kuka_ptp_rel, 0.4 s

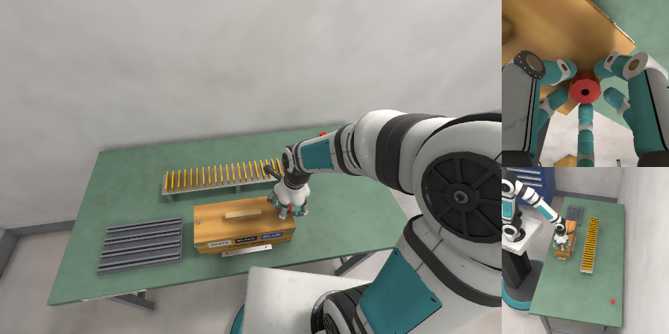R joints -20 4 138 0 38 111, 384 116 156, 0 0 -100, -2 -100 0, 42, tips 0 -29 146, 27 -9 146, 18 23 147, -17 24 146, -27 -9 146. Torso joints 667. Base. Camera 16 196 826, 61 7 -79, 12 -99 0

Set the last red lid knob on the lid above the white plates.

PTP_REL {A1 0.05, A2 -4.73, A3 -1.25, A4 0.04, A5 5.99, A6 -0.10}
GRIP(41.9)
